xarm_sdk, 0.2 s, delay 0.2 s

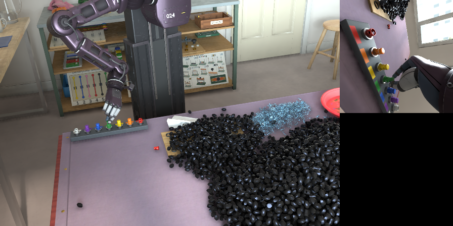R 258 -407 58, -2 -56 -83, 99 -15 7, 3, tips 12 28 105, 14 50 106, 5 37 60, -8 34 54, -18 33 48. Base. Camera 1402 -781 733, -76 42 -49, 52 85 -7
arm.set_servo_cartesian([258.0, -406.8, 57.9, 175.0, 33.7, 78.7])
arm.set_gripper_position(32)
arm.move_thumb(12.0, 27.7, 105.0)
arm.move_index(13.6, 49.6, 106.3)
arm.move_middle(5.2, 37.0, 60.1)
arm.move_ring(-7.9, 33.7, 53.7)
arm.move_little(-18.1, 32.7, 48.4)
base.move(0.0, 0.0, 0.0)

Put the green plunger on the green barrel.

arm.set_servo_cartesian([258.1, -406.8, 56.3, 175.1, 33.7, 78.7])
arm.set_gripper_position(6)
arm.move_thumb(12.0, 28.7, 105.0)
arm.move_index(13.6, 48.6, 106.3)
arm.move_middle(5.2, 37.0, 60.6)
arm.move_ring(-7.9, 33.8, 54.2)
arm.move_little(-17.9, 32.7, 49.0)
base.move(0.2, 0.0, 0.0)
